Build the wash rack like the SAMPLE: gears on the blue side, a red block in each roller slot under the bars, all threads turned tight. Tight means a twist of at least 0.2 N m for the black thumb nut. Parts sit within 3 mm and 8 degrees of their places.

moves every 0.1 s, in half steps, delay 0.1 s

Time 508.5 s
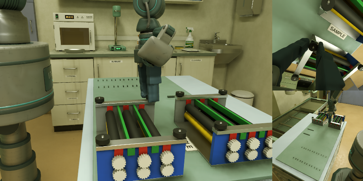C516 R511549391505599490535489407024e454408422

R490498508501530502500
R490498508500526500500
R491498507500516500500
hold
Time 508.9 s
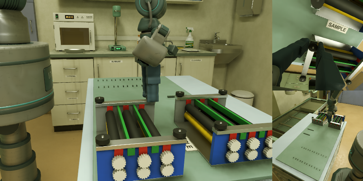C516 R510549391502599489516489402024e455409422

hold
hold
R494498503502502500510
R494496501502502500507
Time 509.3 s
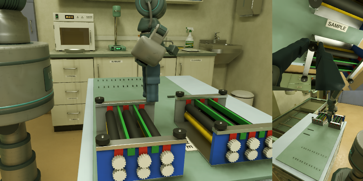C516 R510549391502599489516489402024e455409422

R494496499
hold
hold
R498498502
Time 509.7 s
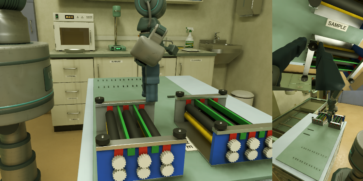C516 R510549391502599490515490402031e455409422

hold
hold
hold
hold
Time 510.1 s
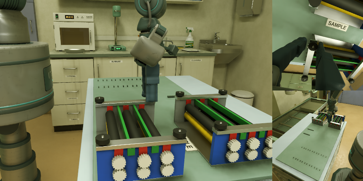C516 R510549391502599490515490402031e455409422

R498494500
R498490498
R498482500
R496472502502500500540
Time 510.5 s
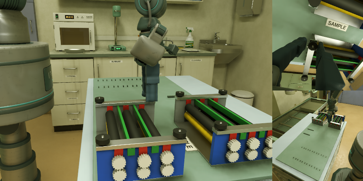C516 R510548391502599490515490402031e454409422

R491452505504500500540
R481432510506500501540
R462416518508500501540
R445412526508500503520
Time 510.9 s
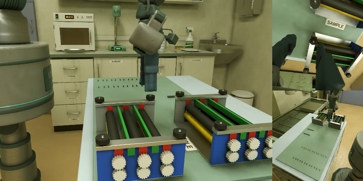C516 R508539391502600493515492401070e449403423

R440424529508500503500
R444442527508500501500
R459464519506500501500
R474478513504500503500
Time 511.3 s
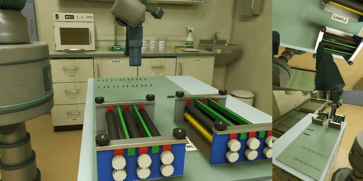C516 R497523397501600498515498401090e437390427

R487490506
R495494503
hold
hold
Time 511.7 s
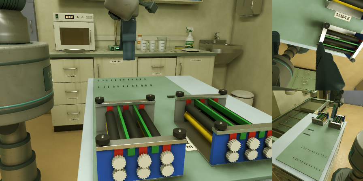C516 R494521398500600500515500401090e434388428

hold
hold
hold
hold
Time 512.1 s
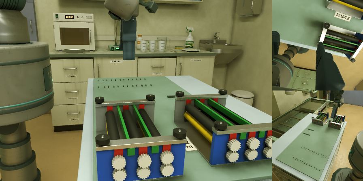C516 R494521398500600500515500401090e434388428

hold
hold
hold
hold
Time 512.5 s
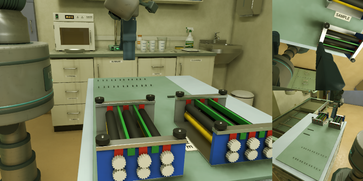C516 R494521398500600500515500401090e434388428

done
